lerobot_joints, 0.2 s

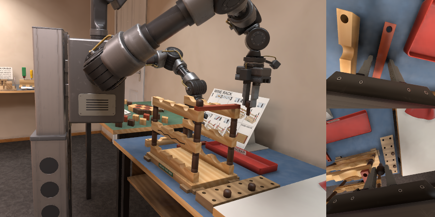R joints 131 26 -126 95 -71 35 -42, 545 -255 303, 0 1 -100, 28 -96 -1, 23. L joints 99 18 -128 97 -54 4 3, 523 184 16, 0 0 -100, 28 -96 0, 44. Torso joints 664. Base. Camera 44 -1050 439, 24 95 -19, 97 -24 5
{"right_j1.pos": 131.5, "right_j2.pos": 25.8, "right_j3.pos": -126.2, "right_j4.pos": 95.3, "right_j5.pos": -70.9, "right_j6.pos": 35.3, "right_j7.pos": -42.4, "right_grip.pos": 21, "left_j1.pos": 98.7, "left_j2.pos": 18.4, "left_j3.pos": -128.1, "left_j4.pos": 96.9, "left_j5.pos": -54.1, "left_j6.pos": 4.2, "left_j7.pos": 3.0, "left_grip.pos": 40, "t1.pos": 664.0, "forward.pos": 0.0, "left.pos": 0.0, "turn_left.pos": 0.0}

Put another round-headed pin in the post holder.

{"right_j1.pos": 126.9, "right_j2.pos": 28.1, "right_j3.pos": -129.3, "right_j4.pos": 95.2, "right_j5.pos": -66.9, "right_j6.pos": 30.1, "right_j7.pos": -43.9, "right_grip.pos": 0, "left_j1.pos": 101.6, "left_j2.pos": 20.0, "left_j3.pos": -126.3, "left_j4.pos": 101.2, "left_j5.pos": -56.4, "left_j6.pos": 4.7, "left_j7.pos": 9.1, "left_grip.pos": 40, "t1.pos": 663.5, "forward.pos": 0.0, "left.pos": 0.0, "turn_left.pos": 0.0}
